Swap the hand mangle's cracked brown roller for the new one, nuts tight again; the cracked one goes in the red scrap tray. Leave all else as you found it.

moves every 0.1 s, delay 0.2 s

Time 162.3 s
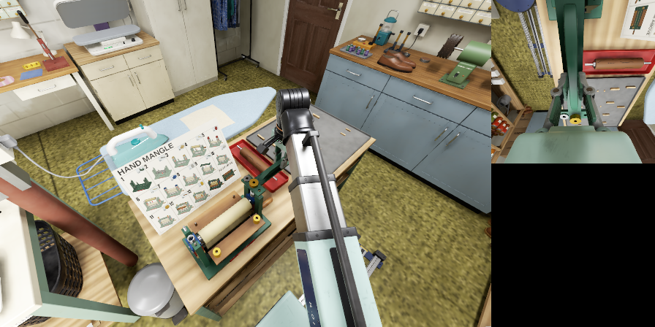C550 R527628360500600500435500576016e532580338 E550550

R452495462
R452495462
R452495462
R453495462
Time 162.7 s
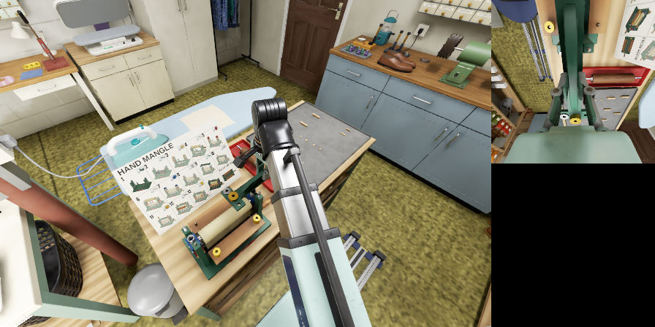C550 R512628348500600500435500576016e519580326 E550550

R454495462
R457497465
R461498468
R466501473
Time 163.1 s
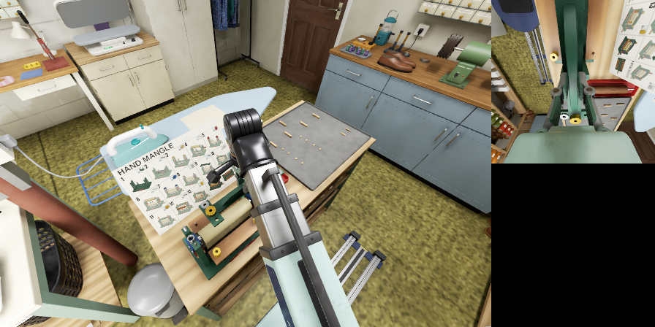C550 R496627335500600500435500576016e506580315 E550550

R472504477
R479508483
R486510489
R493509494
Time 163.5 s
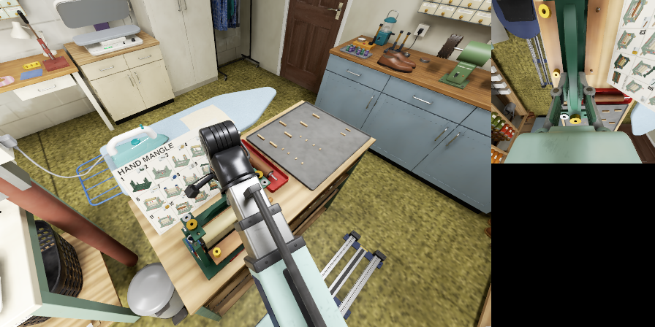C550 R485629327500600500435500576016e497581307 E550550

R497506497
R499502499
hold
hold
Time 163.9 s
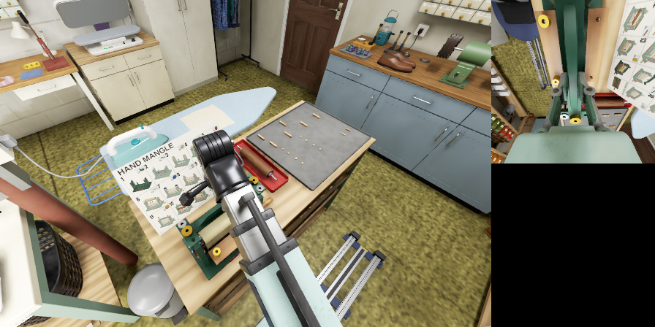C550 R483633324500600500434500576016e494584304 E550550

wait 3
R500498499
R500499499
R500501499
R500503500
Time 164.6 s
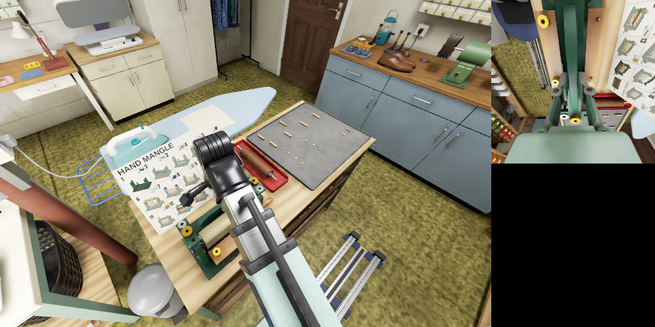C550 R483633325500600500434500576016e494585304 E550550

R501504500
R501504500
R500504499
R500503499
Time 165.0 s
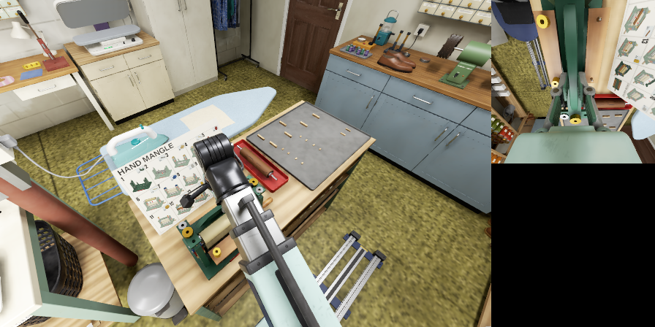C550 R482635325500600500434500576016e494587304 E550550

R500503499
R500504500
R500504500
R500504500
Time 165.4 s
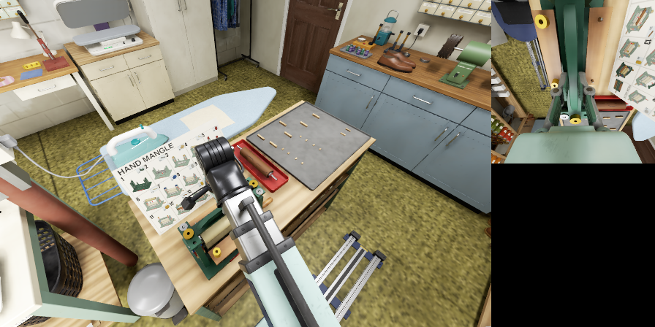C550 R483638324500600500434500576016e494589304 E550550

R500504499
R500503499
R500501499
hold
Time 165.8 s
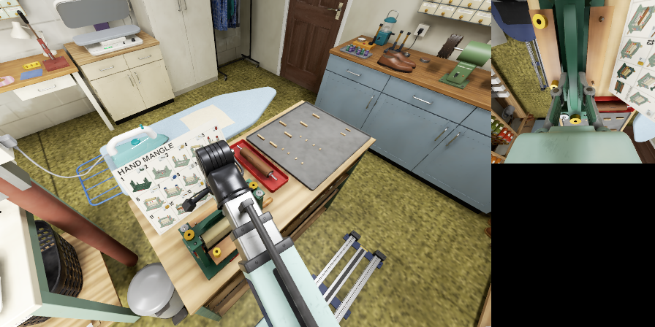C550 R483640325500600500435500576016e494591304 E550550

hold
R501502500500500500519
hold
hold
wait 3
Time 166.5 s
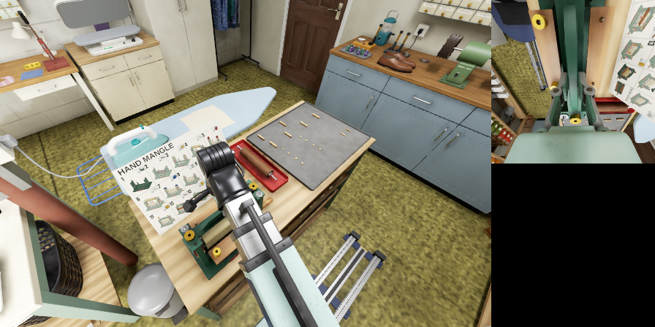C550 R483641325500600500435500576016e495592304 E550550

hold
hold
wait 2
R499493500
R500486501500501499508
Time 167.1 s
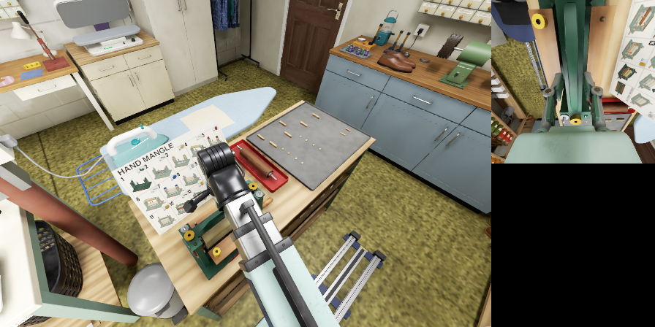C550 R483642325500600500435500576035e495592304 E550550

R505476505500505499500
R512470511500511500500
R524471522500522500500
R535475531500532500500
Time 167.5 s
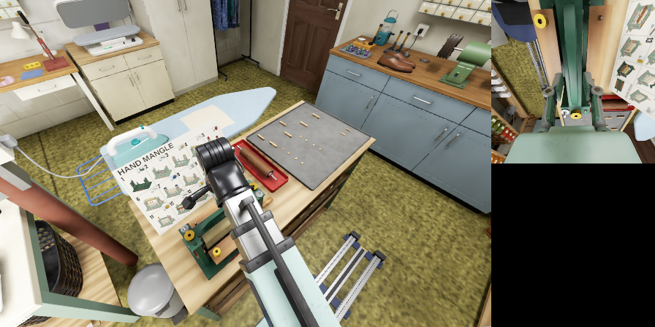C550 R483637325500600500437500577035e494589304 E550550

R541483537500539500500
R542489538500542500500
R538495534500543500500
R532501529500543499500
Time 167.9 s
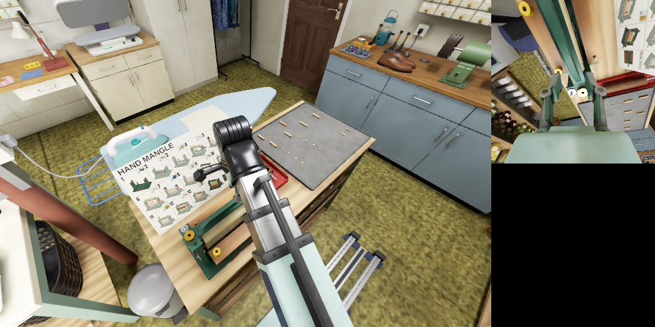C550 R492630333500600500461500592043e502582312 E550550

R524507522500538499500
R517512516501531499500
R510512509501520499500
R505511504
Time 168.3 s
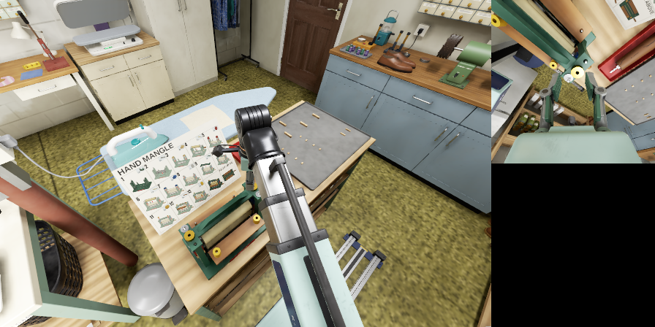C550 R504630344500600499512501599043e511581321 E550550

hold
R500503500500501500500
hold
hold
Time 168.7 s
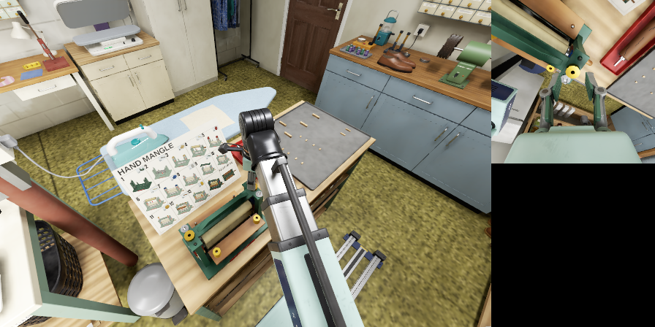C550 R506633346500600500525500597043e512584323 E550550

R500506500
R501511499
R501517499
R501519500
R500517500
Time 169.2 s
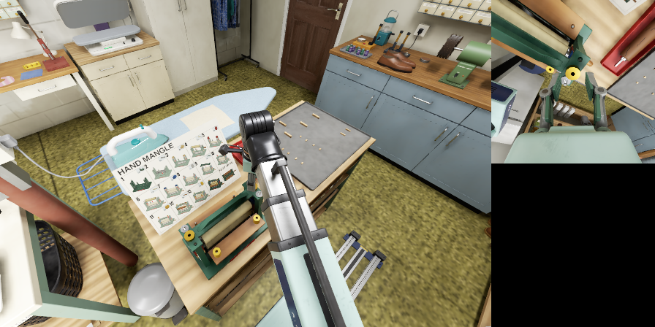C550 R506634346500600500525500597043e513585323 E550550

R500512500
hold
R500503500
hold
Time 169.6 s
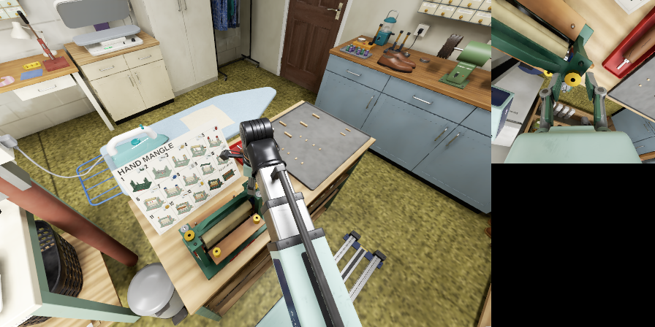C550 R506640346500600500525500597043e513590323 E550550

R500500500500500500478
R500500500
hold
hold
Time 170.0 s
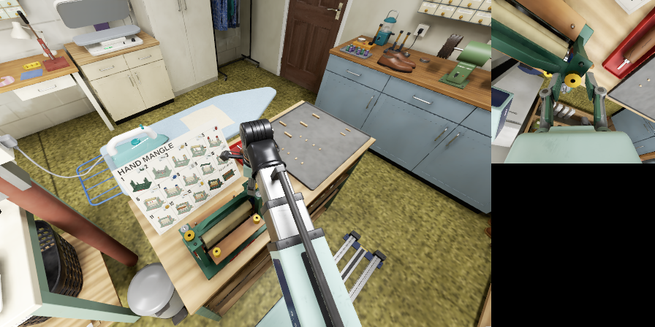C550 R506640346500600500525500597043e513590323 E550550

hold
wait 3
R500496500
R500491500
R500485500
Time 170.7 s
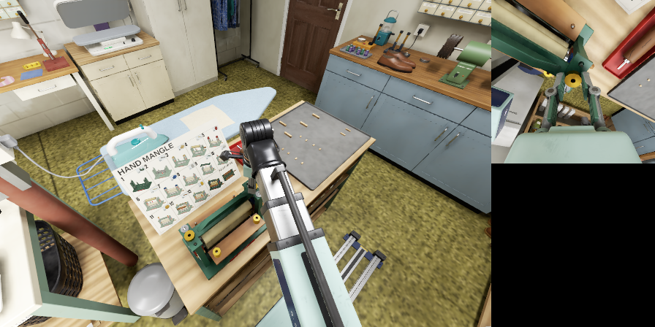C550 R506640346500600500525500597029e513590323 E550550

R500483500500498500500
R501485499500490500500
R503488497500478500500
R504492495500459500500
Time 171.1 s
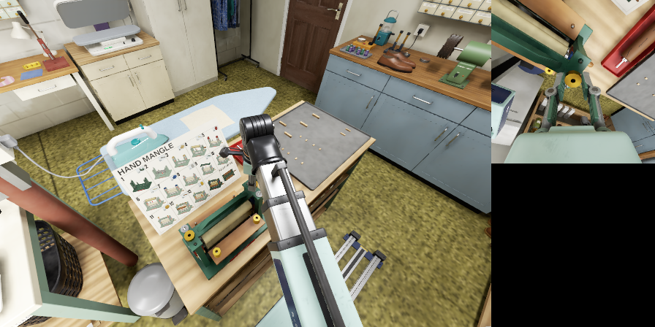C550 R506636346500600500524500597029e513587323 E550550

R506495493500442500500
R506497492500431500500
R506498492500426500500
R506499492500425500500
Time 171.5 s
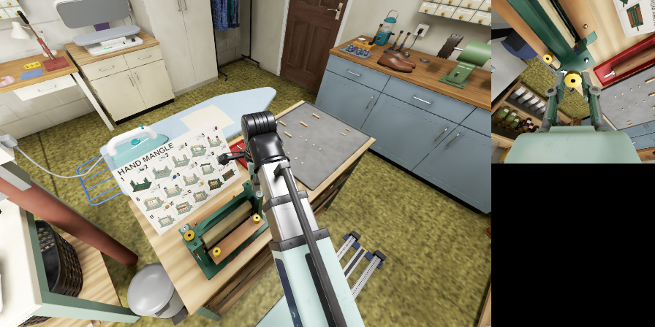C550 R507633344500600500478500598029e514585321 E550550

R506500492499425500500
R507501492499428500500
R506502493500434500500
R505504495500450500500
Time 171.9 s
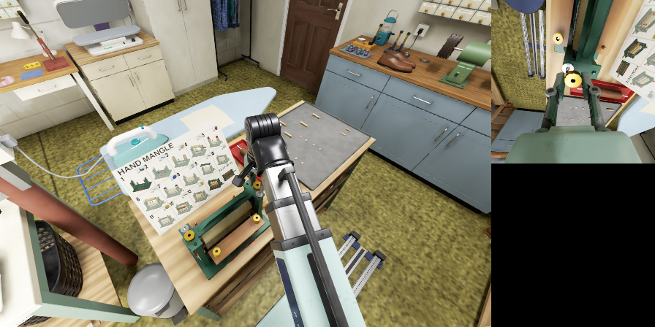C550 R509633341500600500413500550029e516584319 E550550

R503504497500469500500
R502504498500485500500
hold
hold
